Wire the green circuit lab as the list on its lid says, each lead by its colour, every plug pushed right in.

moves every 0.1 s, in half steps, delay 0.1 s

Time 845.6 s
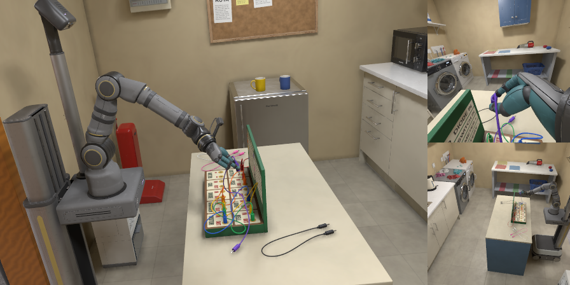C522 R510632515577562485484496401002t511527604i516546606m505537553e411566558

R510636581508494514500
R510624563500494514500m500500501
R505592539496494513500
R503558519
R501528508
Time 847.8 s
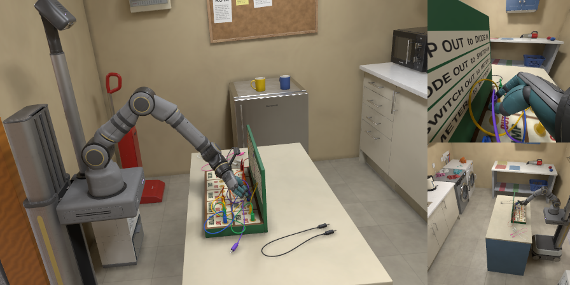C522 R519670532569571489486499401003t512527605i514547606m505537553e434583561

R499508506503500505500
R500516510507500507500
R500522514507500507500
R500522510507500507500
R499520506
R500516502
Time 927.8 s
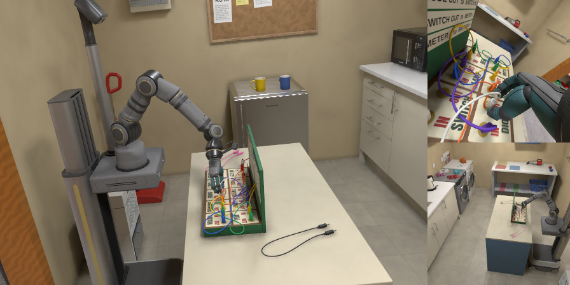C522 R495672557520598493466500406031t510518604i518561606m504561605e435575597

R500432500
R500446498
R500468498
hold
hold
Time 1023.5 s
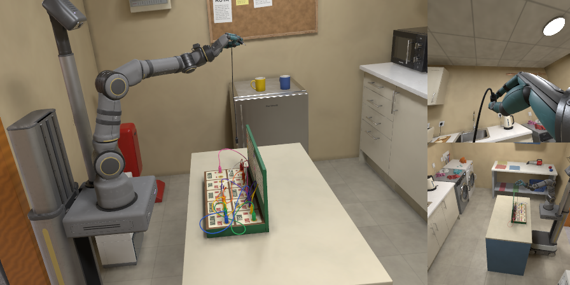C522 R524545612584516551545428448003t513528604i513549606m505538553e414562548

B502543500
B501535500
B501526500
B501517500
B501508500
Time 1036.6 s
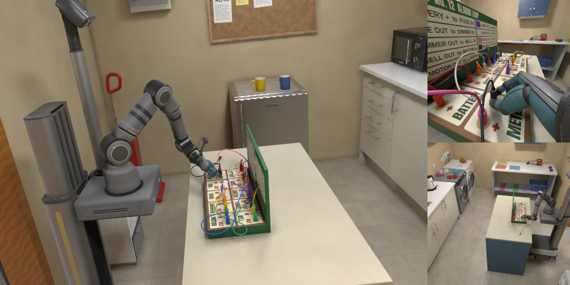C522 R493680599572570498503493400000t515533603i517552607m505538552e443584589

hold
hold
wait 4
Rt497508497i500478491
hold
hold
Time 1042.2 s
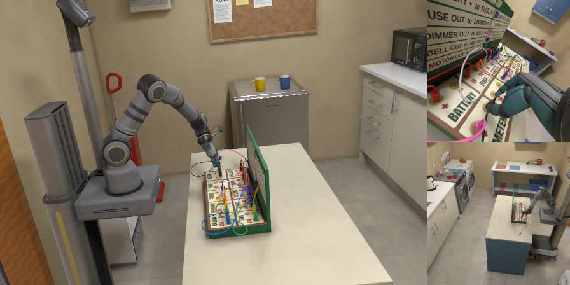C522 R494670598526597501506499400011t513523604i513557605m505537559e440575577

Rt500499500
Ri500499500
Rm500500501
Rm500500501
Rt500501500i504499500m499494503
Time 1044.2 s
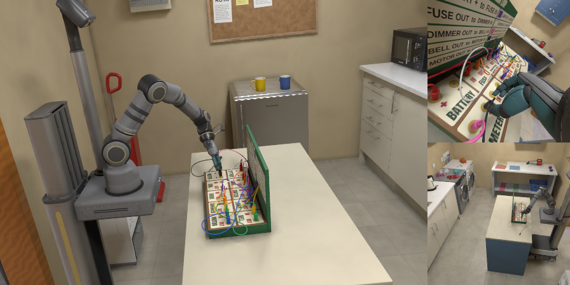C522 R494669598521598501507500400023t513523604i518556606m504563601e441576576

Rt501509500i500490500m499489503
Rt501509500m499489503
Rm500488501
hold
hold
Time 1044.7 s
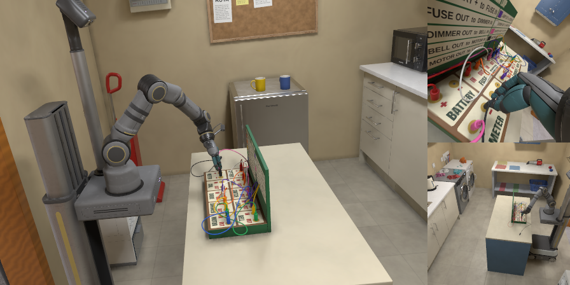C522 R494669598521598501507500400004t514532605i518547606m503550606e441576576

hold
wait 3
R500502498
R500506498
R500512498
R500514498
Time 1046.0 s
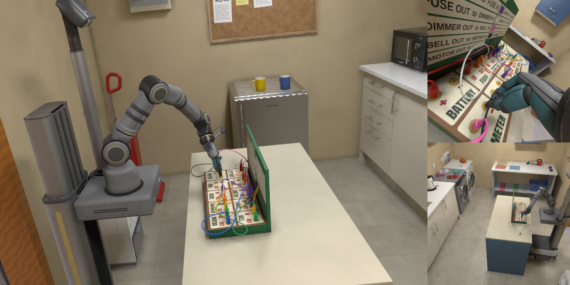C522 R493672598521598501507500400002t513531605i518546606m504545605e442577576

R500520500t499505499i500497498m499502501
R500524498t499507498
R500526498
R501528496t498501500i499499501m501499499
R503530496i499495500
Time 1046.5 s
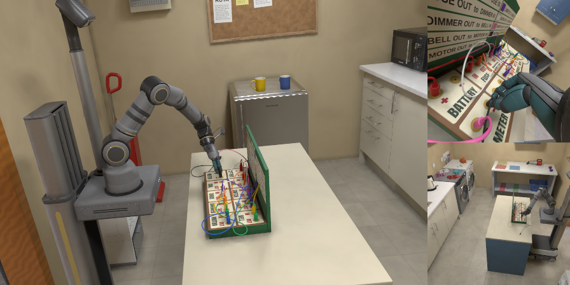C522 R493674598521598501507500400002t513533604i518547605m503547606e443578577

R501528496t498500500i498491498m501497499
R500526498i498491498m500496499
R502500500500500502500t498503499i498491498m500495498
Rt499507498
R500502502
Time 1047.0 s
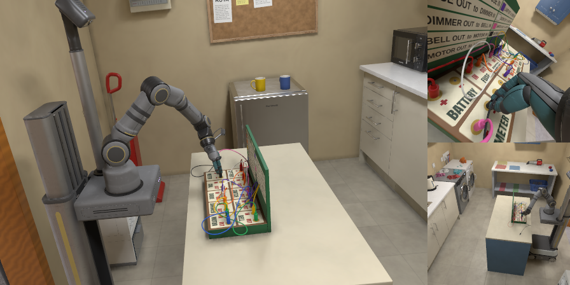C522 R494674598522598501506500400003t511529605i517545606m503546605e443578577

Rt500505499i503509502m500500499
Rt501508498i505510502
Rt502510497i507510502
R500502500t502511496i507510501m501498499
R500494498502500502500t501511497i505509501m501496499
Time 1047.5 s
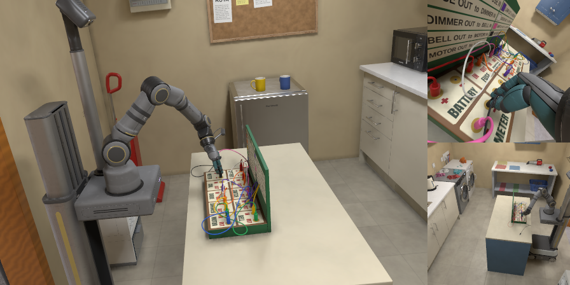C522 R494674598521598501507500400003t512533604i521551608m503548605e443578577

R501490496t501509497m501494499
R501488496
hold
R503494496
Rt499494501i501501500m499502500
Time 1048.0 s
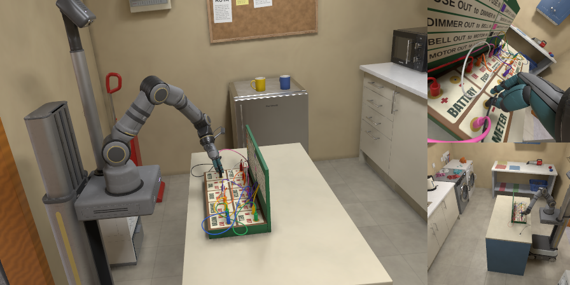C522 R493673598520598502507500400001t512537603i524557608m504543605e443577576

Rt498490502i500501500
Rt498487502
R500500498t499494501
Rt501502500
Rt500492499i494512500m500513500
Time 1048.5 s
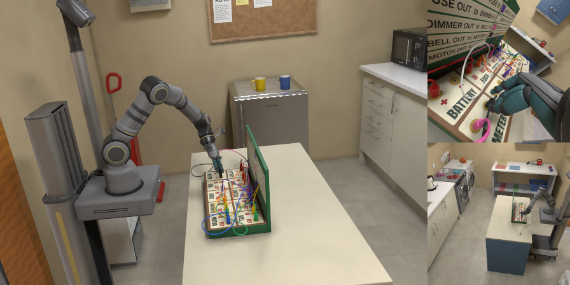C522 R494673598520598502507500400012t510526605i524555608m503545605e442577576

hold
Rt499490499i495512500m500514500
Ri498511499
Ri500511499
Ri500510499
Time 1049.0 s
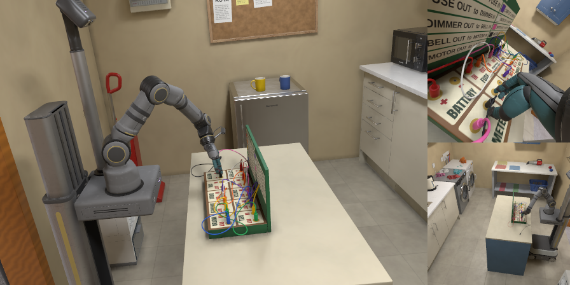C522 R494673598520598502507500400032t510518604i518566609m503560605e442577576

hold
hold
hold
hold
R500496498t503501500i495508497m501478480
R500494498i495503497m502476457
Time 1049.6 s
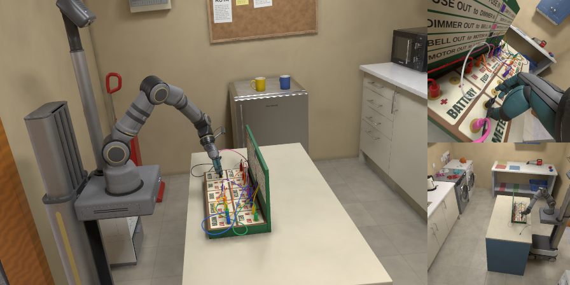C522 R494673598520598502507500400036t510518604i518572608m503561605e442577576

R500490498i495501497
R500486498i498498498m501495475
R500474500499498496500i499495499
R500460500498494489500i500490500
R497444504487480480500i500489500
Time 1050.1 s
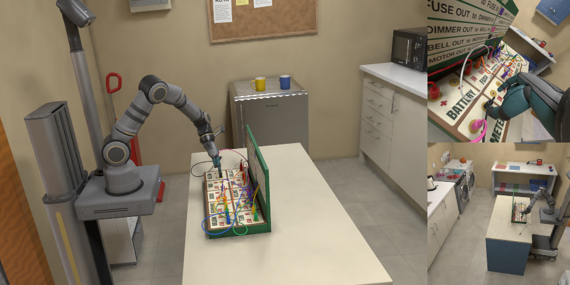C522 R494670598521598502507500400023t513519604i512572606m505537563e441576576

R496436510474466471500i500490500
R493440517461452465500t501512498i501491498m500500499
R494448525452442463500t500500501i500497500m500501500
R495460532446436462500t501510498i502487497m500500499
R494466537441432464500t499494501i499501501m500500501
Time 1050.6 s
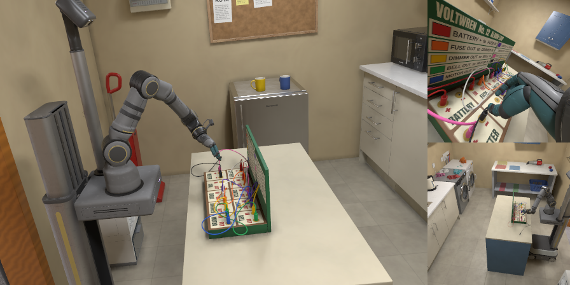C522 R493659600541591491530477408012t513524604i513559605m505537562e434572578

R493472541439432465500i500502500
R493476541439432467500i499506501
R493482543438432469500
R495484544438432469500t500499500
R494488548438432471500
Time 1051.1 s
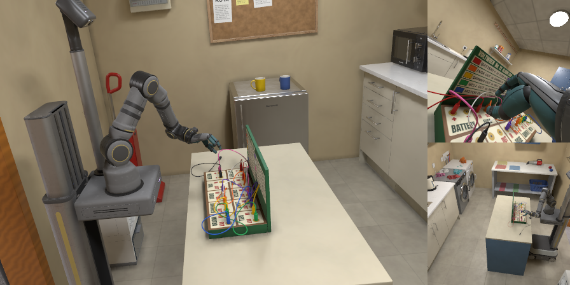C522 R493654607564575481554439441016t512519604i513559605m505537563e432573585

R495492552438430473500
R494496560441428478500
R492500568444424482500
R495502578456420486500
R495506586465414490500
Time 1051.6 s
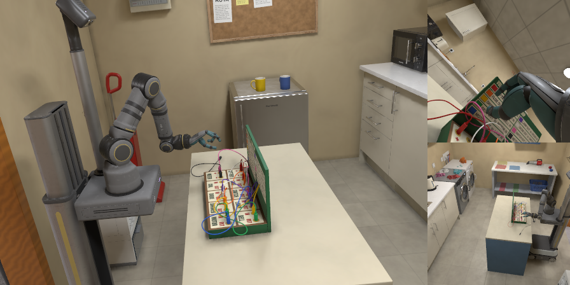C522 R492652620583555491555417504016t513519604i513559605m505537563e432576590

R495508586479414490500
R496508583488414490500
R496508572490418486500
R497506564489420482500
R499508555484422477500
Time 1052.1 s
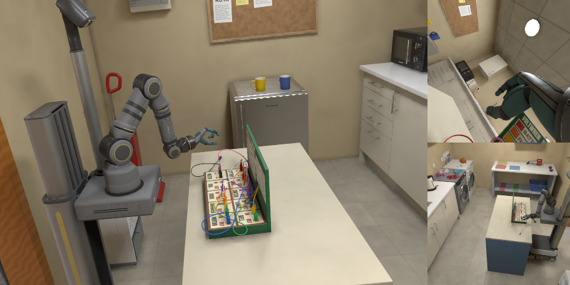C522 R492653637582549531534416542016t513519604i513559605m505537563e434576590

R502508549480422472500
R503510543475422467500
R503510539470420462500
R504514537464420459500
R502516535462420459500
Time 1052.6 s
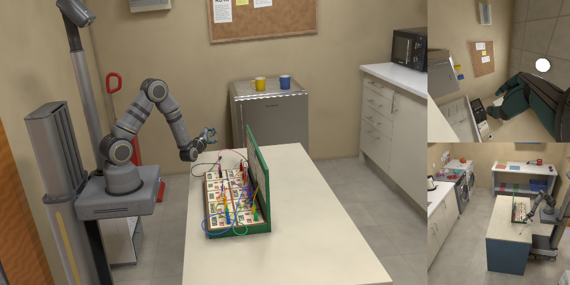C522 R491654648566541563490422562016t513519604i513559605m505537563e439581590

R502518533459422456500
R503520531457424456500
R503520529457424454500
R503522529457426456500
R503522529455426454500
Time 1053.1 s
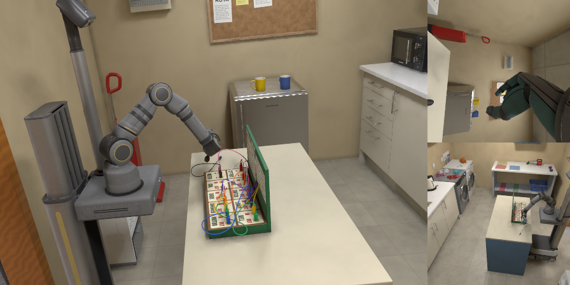C522 R491658655544544578443447562016t513519604i513559605m505537563e443585592

R503524529455428454500
R503524531457428454500
R503524531461434457500
R502520527468448464500
R501514518476462474500
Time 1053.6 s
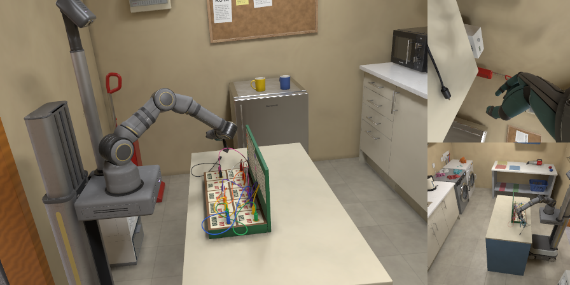C522 R491663661520558579407485535016t513519604i513559605m505537563e445593599

R500506510487478483500
R501502504493488491500
R500500502497494495500
hold
hold
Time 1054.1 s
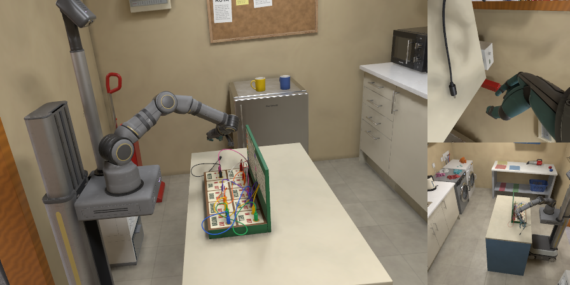C522 R491665664514564575402500519016t513519604i513559605m505537563e445597602

R500498498
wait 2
R502516498500502500500
R504538499500506500500
R506574501500514500500e508532514
R510602504500520500500e511546516
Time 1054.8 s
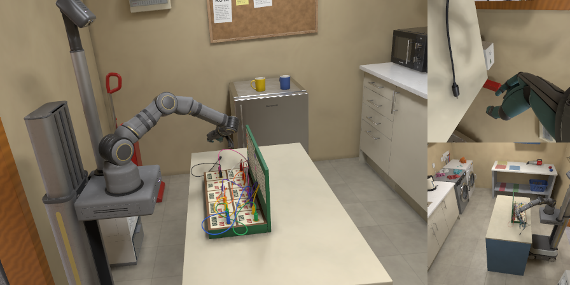C522 R491668664515564575402500520016t513519604i513559605m505537563e445598602

R510618504500520500500e515560517
R510614502
R506588499500508500500
R502556498
hold
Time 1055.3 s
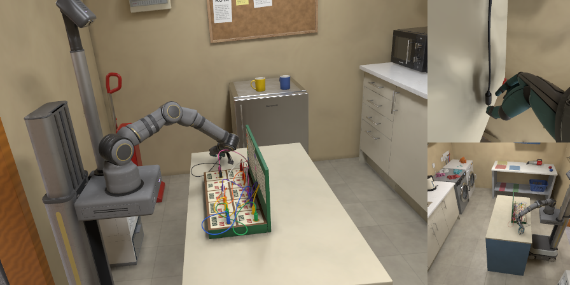C522 R493688665522565573404500529016t513519604i513559605m505537563e448609604

hold
R500502498
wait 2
R500500498t501505500i500496500
R500498498
Ri500495500
Rt501505500i501495500
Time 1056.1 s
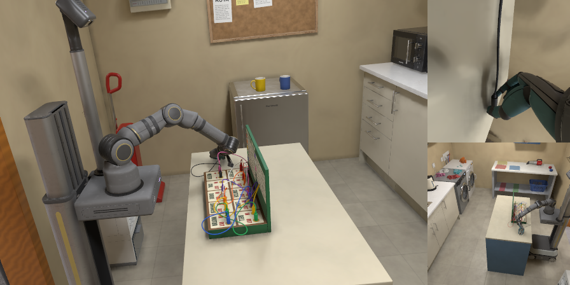C522 R493690665523564573404500529014t512521604i512558605m505537563e449611604

R500500498i501495500
Rt501504500i501495500
Rt501504500i501494500
Rt501504500i501494500
Rt500504500i501493499
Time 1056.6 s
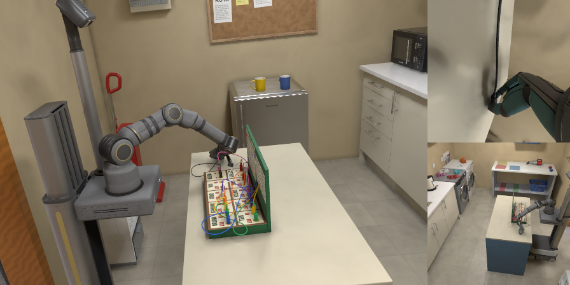C522 R493690665522564573404500529006t512527604i513554606m505537563e449611604

Rt500504500i501492499
Rt500501500i501494499
Rt501506498i502490497m500500499
Rt502513495i503485494m500500497
Rt502517493i503481492
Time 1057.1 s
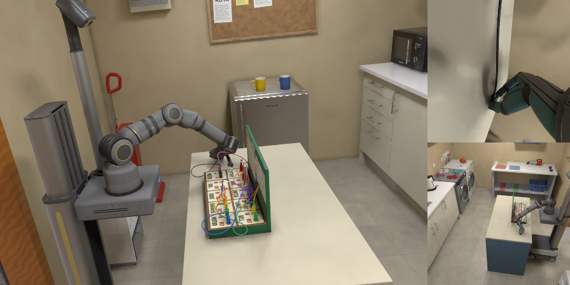C522 R493690665522564573404500529003t512528605i513551606m505537563e449611604

Rt502516494m500500497
Rt502516494m500500497
R502498498
R502484498502502500500m500500497
R503464496504508501500
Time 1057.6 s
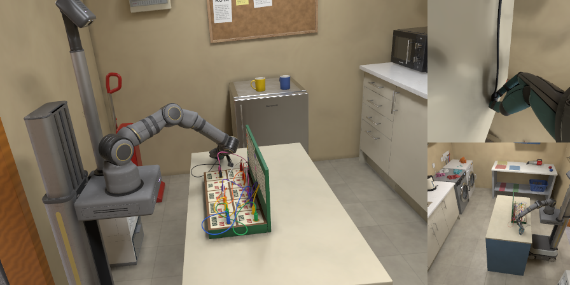C522 R493690665522564573404500529001t513530604i513550606m505537558e449611604

R501436494512524510500t502513495i503484494m500500497
R500412490523544522500t501509497i502489496
R500400486531560534500t501507498i502491497m500500498
R501396482536570541500i501491497m500500498
R501398480537574545500m500501498
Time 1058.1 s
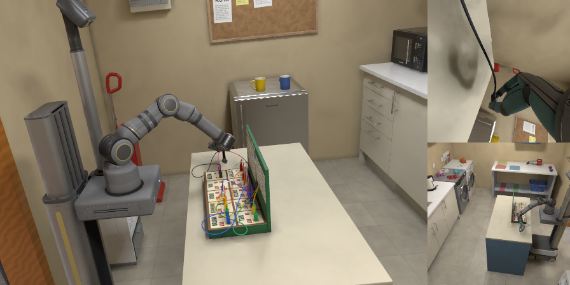C522 R494677664533559574414485550002t513529604i514549606m505537555e447600602

R501402480539576545500
R501404480541574546500
R503406480543574544500
R506408475545574542500e453434466
R508410467545574542500e449440467
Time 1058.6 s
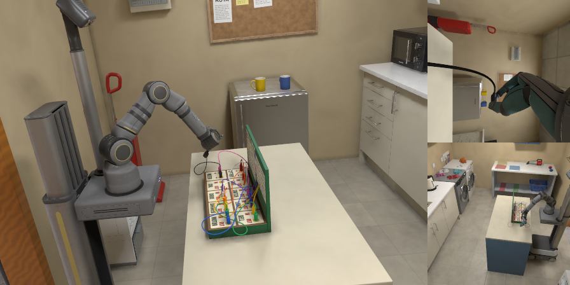C522 R495657660552552567457448574003t513529604i513549606m505538553e440584593

R511418457545574542500
R517428446545574542500t501510497i502490497
R521442435545574542500t501512496i502488496
R525454427545574542500t501514495i502487495
R528468420545574542500t502515495i502485495
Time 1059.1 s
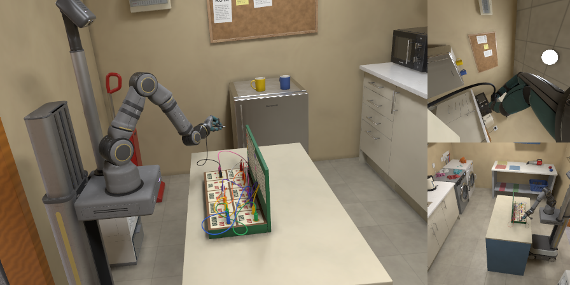C522 R498643651568551553511422561002t513529604i513549606m505538553e431573587

R531480416545576542500t502517494i503484494
R531490414548576541500i503483494
R531496412548576539500i503483493
R531498412550574537500
R533498414553574535500
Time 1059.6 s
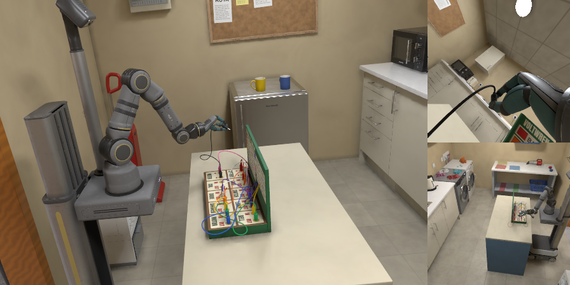C522 R503640635575557534554418519002t513529604i513549606m505538553e425569583

R533498414557574532500
R533500416558574530500
R530502418560572527500
R530510418560572527500
R530520422561572525500
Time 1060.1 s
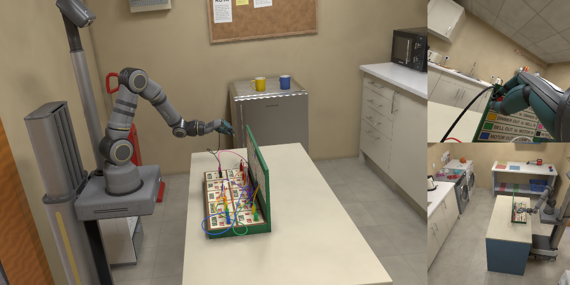C522 R509640618575562521565435460002t513529604i513549606m505538553e423567581

R529534424561574525500
R526550429559574524500
R523566435558574526500
R522582443558574526500
R519594448556572526500
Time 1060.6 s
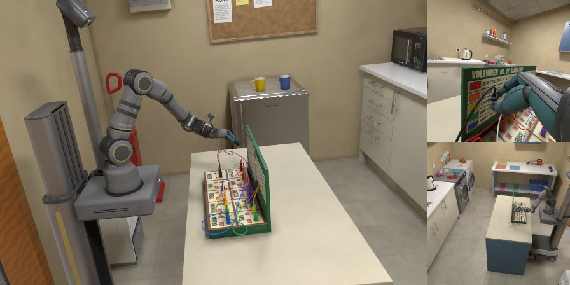C522 R514648604572568511541470414002t513529604i513549606m505538553e428570582

R517602458547564524500
R514602468537552523500t502512496i502488496
R508578479522534516500t502514495i502487495
R504552490t502509497i501491497
R501526496503508505500i501492497
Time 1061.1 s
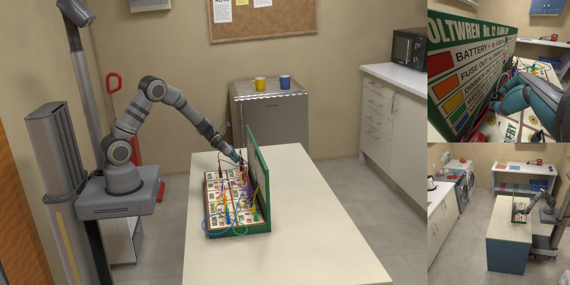C522 R517665597565575505509498400002t513529604i513549606m505538553e439578585

Rt501508498i502490497
Rt500508498
hold
R500500498
hold
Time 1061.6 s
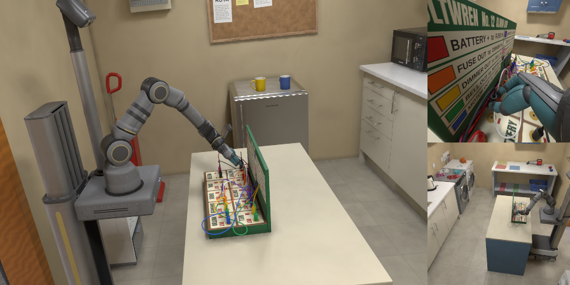C522 R517669597564577503506500400003t512528605i514549606m505538553e441580586

hold
R507508509496500501500
R511516520490500500500
R513526520
R508532514
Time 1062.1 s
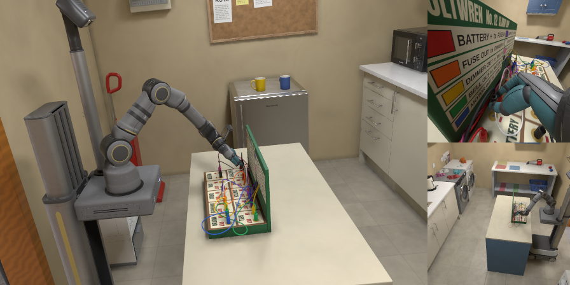C522 R518670598564577502506498400003t512528605i514549606m505538553e442581587

R504528503
R502520500
hold
R500504498
R495502495
